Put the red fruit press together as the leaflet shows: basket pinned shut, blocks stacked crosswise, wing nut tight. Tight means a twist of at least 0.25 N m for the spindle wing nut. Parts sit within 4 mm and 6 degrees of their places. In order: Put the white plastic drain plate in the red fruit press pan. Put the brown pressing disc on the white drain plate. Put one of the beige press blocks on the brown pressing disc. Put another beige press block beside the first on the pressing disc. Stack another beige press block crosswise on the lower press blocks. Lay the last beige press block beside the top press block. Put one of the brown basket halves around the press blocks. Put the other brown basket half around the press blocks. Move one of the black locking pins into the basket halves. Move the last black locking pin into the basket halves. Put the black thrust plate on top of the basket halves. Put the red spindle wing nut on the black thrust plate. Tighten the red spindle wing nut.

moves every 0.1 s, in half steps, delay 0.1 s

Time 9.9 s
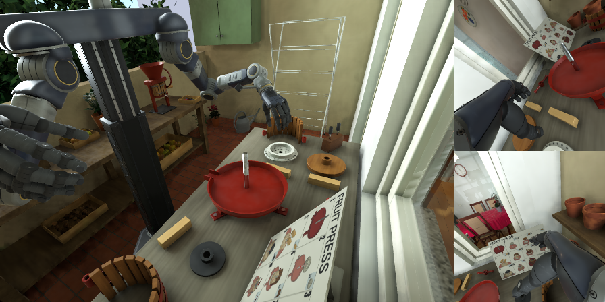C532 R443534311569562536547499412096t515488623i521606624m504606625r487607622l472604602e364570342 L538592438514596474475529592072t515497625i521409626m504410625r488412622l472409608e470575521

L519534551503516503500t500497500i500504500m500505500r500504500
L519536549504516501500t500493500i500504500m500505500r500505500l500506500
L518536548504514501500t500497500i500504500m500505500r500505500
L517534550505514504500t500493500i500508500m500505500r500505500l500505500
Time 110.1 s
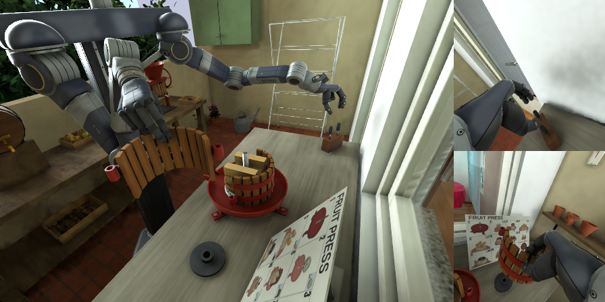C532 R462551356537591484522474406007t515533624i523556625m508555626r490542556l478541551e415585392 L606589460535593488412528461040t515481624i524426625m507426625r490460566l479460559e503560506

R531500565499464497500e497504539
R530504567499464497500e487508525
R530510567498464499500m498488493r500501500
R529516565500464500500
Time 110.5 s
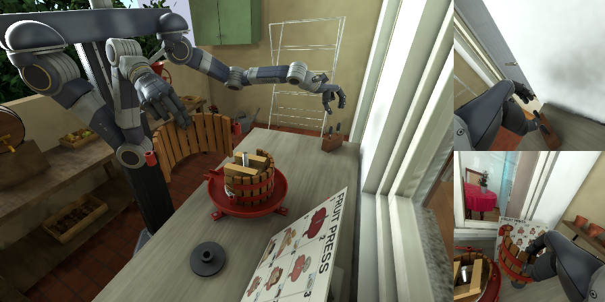C532 R468551369541591492544473414007t515533624i523556625m508555626r490542556l478541551e414586397 L606589460535593488412528461040t515481624i524426625m507426625r490460566l479460559e503560506

R529524565501462498500
R531530565499462497500
R531536565499464497500
R528540562501466498500
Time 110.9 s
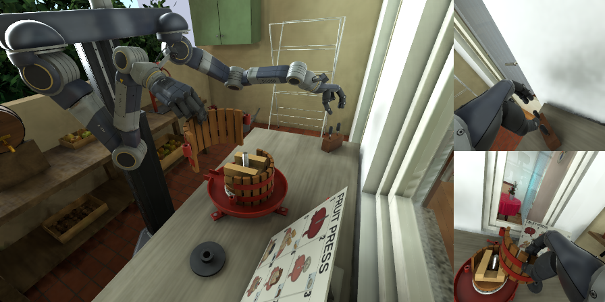C532 R476557384541591503566473430007t515533624i523556625m507554626r490543556l478541551e407589399 L606589460535593488412528461040t515481624i524426625m507426625r490460566l479460559e503560506

R525542557501468498500
R519536544501476498500
R513526530501484498500
R507516517499490497500
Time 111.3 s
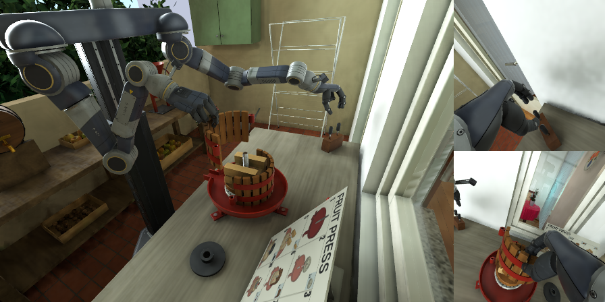C532 R483566397540591513581473447007t515533624i523556625m507554626r490543556l478541551e398593398 L606589460535593488412528461040t515481624i524426625m507426625r490460566l479460559e503560506

R503508509499494497500
hold
R497498501500498500500
hold
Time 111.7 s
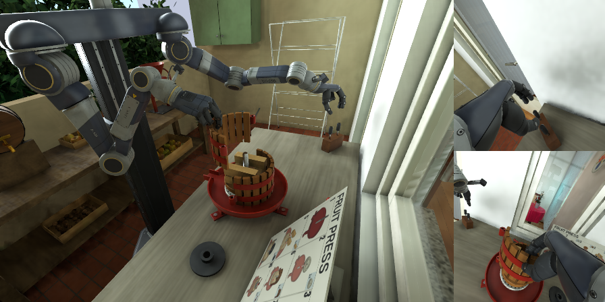C532 R484568399540591514582472451007t515533624i523556625m508555626r490543556l478541551e396593398 L606589460535593488412528461040t515481624i524426625m507426625r490460566l479460559e503560506

hold
hold
R496514501499502497500
R497534501497504495500
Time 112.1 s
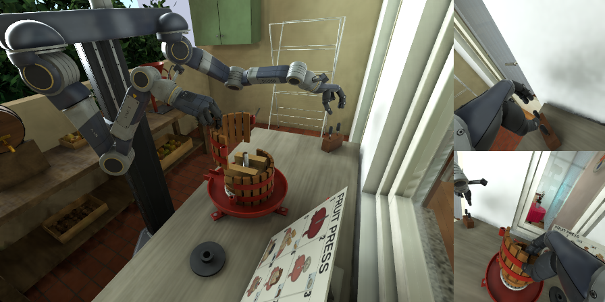C532 R484569399539591515583472451007t515533624i523556625m507554626r490543556l478541551e395593398 L606589460535593488412528461040t515481624i524426625m507426625r490460566l479460559e503560506

R497554501497506497500t503522492i498489496
R498566499497506497500
R498572499
R499574497
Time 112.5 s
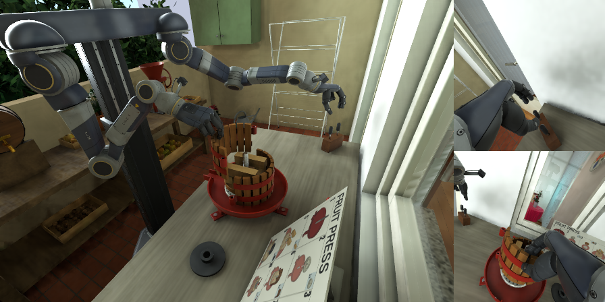C532 R484582399541590511580470449007t516533624i523556626m507554626r490543556l478541551e381595397 L606589460535593488412528461040t515481624i524426625m507426625r490460566l479460559e503560506

R501572498
R501564496
R506546496
R509528492
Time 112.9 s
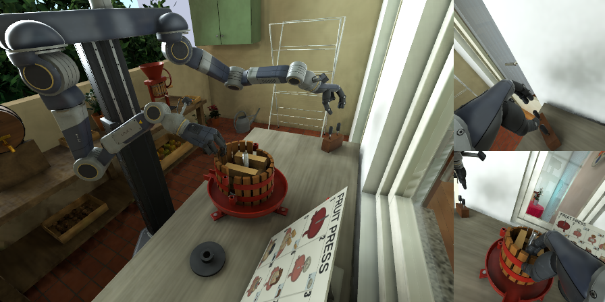C532 R485596399541590511580469449007t516533624i523556626m507554626r490543556l478541551e374595396 L606589460535593488412528461040t515481624i524426625m507426625r490460566l479460559e503560506

R507514492
R504508495
hold
hold
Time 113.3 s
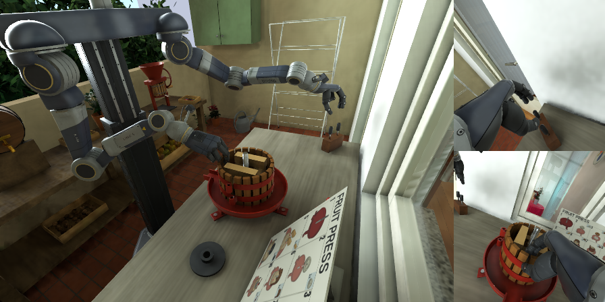C532 R487601397542590511580469449007t516533624i523556626m507554626r490543556l478541551e373595396 L606589460535593488412528461040t515481624i524426625m507426625r490460566l479460559e503560506

R496498501
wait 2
R496494501
R496490499
R498490499500496500500
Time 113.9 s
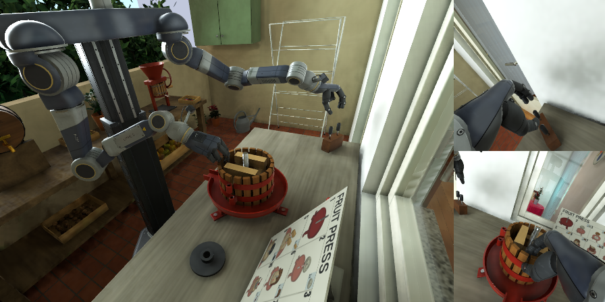C532 R487600398542590511580469449007t516533624i523556626m507554626r490543556l478541551e373595396 L606589460535593488412528461040t515481624i524426625m507426625r490460566l479460559e503560506

R497494497501494498500
R497498497
R496502499500498500500
R496504499
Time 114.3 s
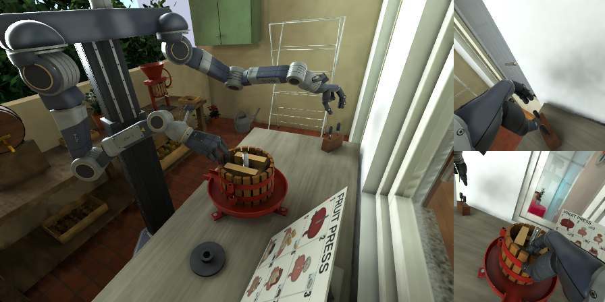C532 R487600397542590513581469451007t516533624i523556626m507554626r490543556l478541551e373595396 L606589460535593488412528461040t515481624i524426625m507426625r490460566l479460559e503560506

R496502499
hold
hold
R497498501t501511497i499494498m499494497 L496514499t500497500i500501500m500501500
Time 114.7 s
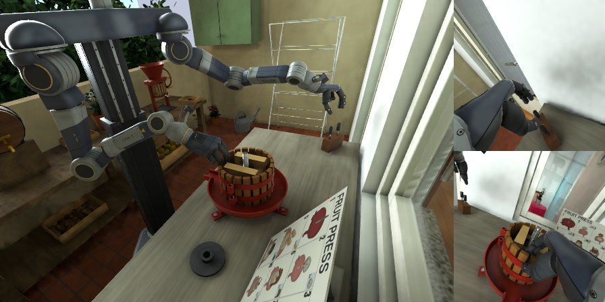C532 R487601397541590513582470451007t516533624i523556626m507554626r490543556l478541551e372595396 L606589460535593488412528461040t515481624i524426625m507426625r490460566l479460559e503560506

Rt500499500i500499500m500499500 L496532499t501492499i500503500m500504499r500500499l500500499
Rt500499500i500502500m500501500 L497538501t500498500i500501500m500501500r501500500l500501501
Rt500498500i500503500m500503500 L497534501t500493499i500504500m500504499r500500499l500500499e495508496
Rt500497500i500504500m500504500 L497526501t499501500i500502500m500501500r500500501l500500501e499504497
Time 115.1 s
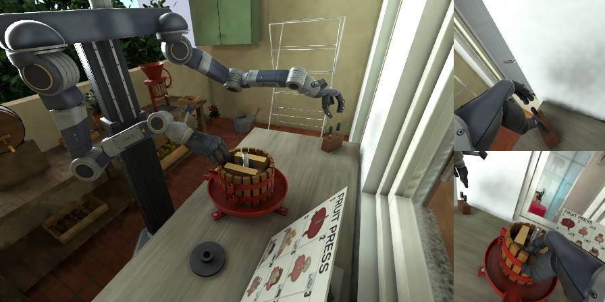C532 R487601397541590513582470451010t516531624i524557626m508555626r490543556l478541551e373595396 L606594460535593488412528461032t516476624i524428625m507428625r490460565l479461559e502562505

R496498499t500494500i500508500m500510500r500499502l500499501 L497514501t500496500i500503500m500503500r499500500l501500500
R496496499t500495500r500500504l501497503 Lt500503501i500499500m500500501r500500501l500500501
R498494499t499500500i500504499m499505499r500499504l501498505 Li500499500
R498480499 Li500499500
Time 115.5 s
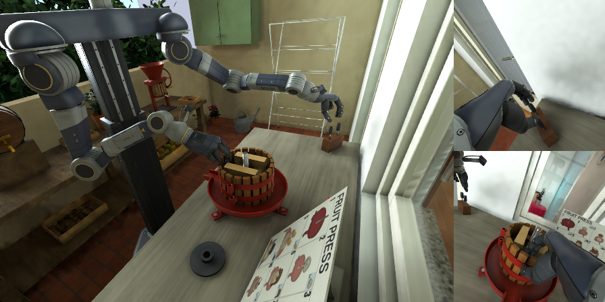C532 R487600397541590513582470451024t516526624i524565626m508564626r490542558l478540552e373595396 L606599460535593488412528461028t515474624i524430625m507430625r490460566l479461559e501563505

R496462501r500497504
R484444503r500498504l500500502
R476436502497498501500m500501500r500499505
R473446487494488504500r500500502l500500502
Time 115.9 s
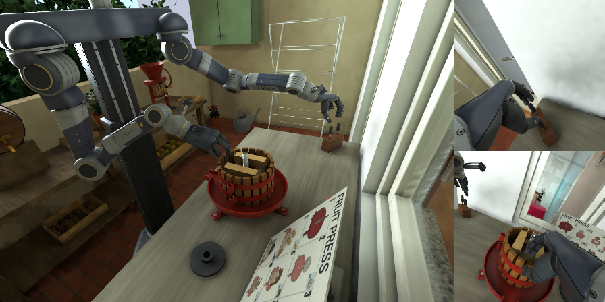C532 R486593397541590513582470451023t515528624i524566625m507565625r490540563l479539556e376595396 L606598460535593488412528461032t515476625i524429625m507430626r490460566l478461560e501563505

R475466468491478508500t500499500i500501500m500501500r500500502
R483482456489470509500l501500502
R491492451486468510500t500498500i500502500m500501500
R493498451484470509500
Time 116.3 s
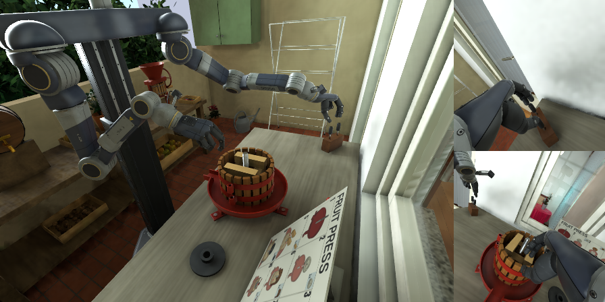C532 R481585392535593513589471465024t515527624i524566625m507566625r490540566l478539559e380595397 L605598460535593488412528461032t515476625i524429625m507430626r490460566l478461560e501563505

R493498453485470508500m500502500
R491498459487472506500i500501500
R491498463488476504500
R493498470491482503500
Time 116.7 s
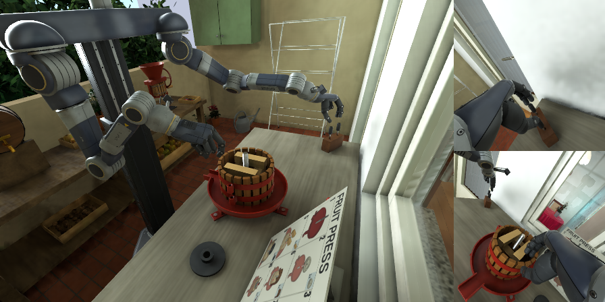C532 R480585381526596509596475492027t515526624i524568625m507568625r490540566l479539559e389595395 L606598460535593488412528461032t515476625i524429625m507430626r490460566l478461560e501563505

R495498477493486502500
R496498488496492501500
hold
hold
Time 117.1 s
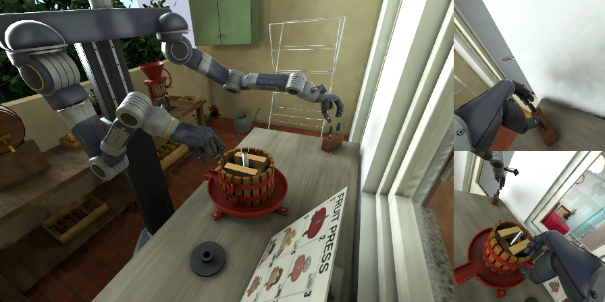C532 R479584377524597507597476501028t515526624i524568625m507568625r490540566l479539559e391594394 L606598460535593488412528461032t515476625i524429625m507430626r490460566l478461560e501563505

hold
R498500499
L496506501499500497500
L494518500497500495500
L493532502497500495500
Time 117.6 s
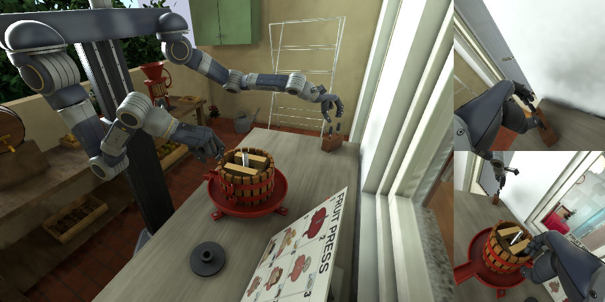C532 R479585377524597507597476501028t515526624i524568625m507568625r490540566l479539559e391594394 L605599460535593487412528461032t515476625i524429625m507430626r490460566l478461560e501564505

L493540502499498496500
L494540500499498496500
L496532499
L498520499
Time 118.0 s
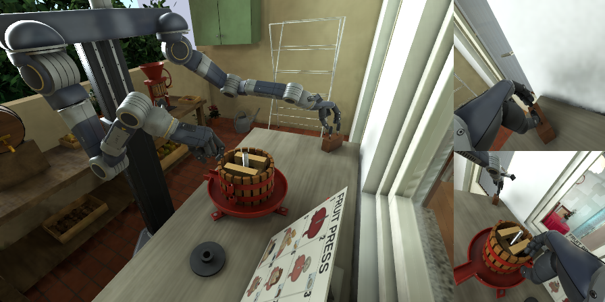C532 R479585377524597507597476501028t515526624i524568625m507568625r490540566l479539559e391594394 L605607461539591487414531460032t515476625i524429625m507430626r490460566l478461560e497568503

L497512501
L497506501e504496501
hold
hold
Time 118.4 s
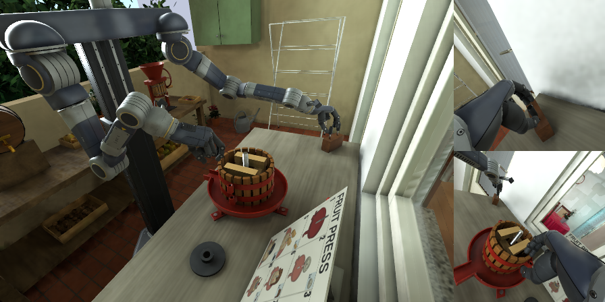C532 R479585377524597507597476501028t515526624i524568625m507568625r490540566l479539559e391594394 L605611461539591486414531460032t515476625i524429625m507430626r490460566l478461560e497569503

hold
Lt500494500i500504500m500506500
hold
Lt500494500i500505500m500506500
Lt500495500i500505500m500506500
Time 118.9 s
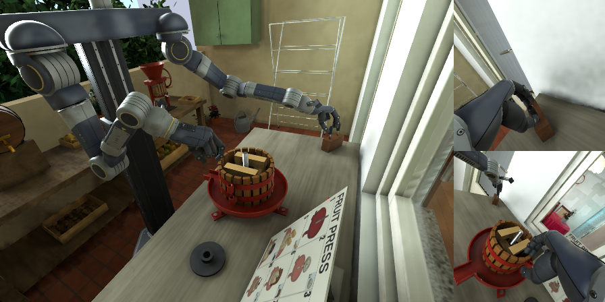C532 R479585377524597507597476501028t515526624i524568625m507568625r490540566l479539559e391594394 L605611461539591486414531460023t515471625i524433625m507435626r490460566l478461560e497569503

Lt500496500i500505500m500506500
Lt500495500i500505500m500506500
Lt500495500i500505500m500506500
Lt500500499i500505500m500501499
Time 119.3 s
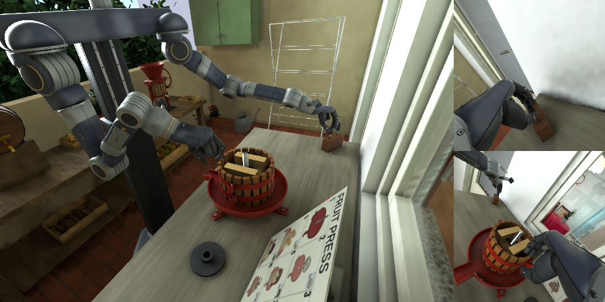C532 R479585377524597507597476501028t515526624i524568625m507568625r490540566l479539559e391594394 L605611461539591486414531460013t515468625i524438625m507440626r490460566l478461560e497569503

Li500505500
Li500506500
Li500502500m500501500
Lt500492499i499502499m499504499r500500499l501500499
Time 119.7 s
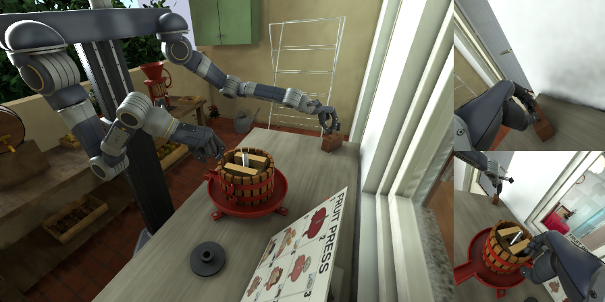C532 R479585377524597507597476501028t515526624i524568625m507568625r490540566l479539559e391594394 L605611461539591486414531460012t515469624i524444626m507441625r490460566l478461560e497569503

Lt501487497i499503498m499506498r500500497l501500497
Lt501486496i499505497
Li499506498m500507497r500500497l501500497
Lr500500497l501500498
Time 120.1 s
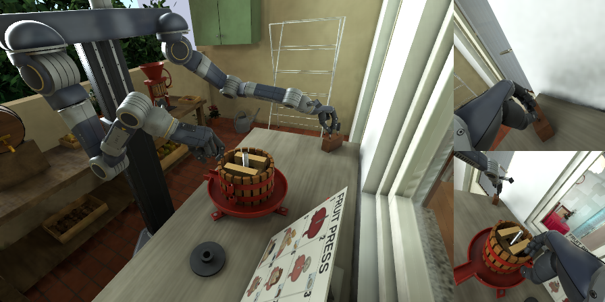C532 R479585377524597507597476501028t515526624i524568625m507568625r490540566l479539559e391594394 L605611461539591486414531460008t515466624i524444625m506442626r490460564l479461557e497569503

Lr500500497l500500498
Lr500500497l500500498
hold
R496500494498496499500t500499500 L496488499r500499497l500499498
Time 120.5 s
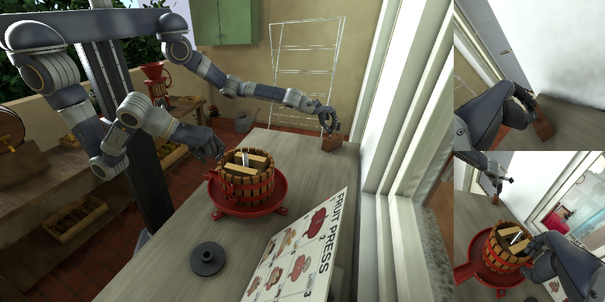C532 R479585377524597507597476501028t515526624i524568625m507568625r490540566l479539559e391594394 L605611461539591486414531460008t516466624i524445625m506442625r490460560l479461554e497569503

R494502481494488500500 L496472501
R492504468488480498500t500498500i500501500m500501500 L496456501
R491506459484474497500 L496448501r500499498l500499498
R490508454482472496500i500502500m500502500 L494444498
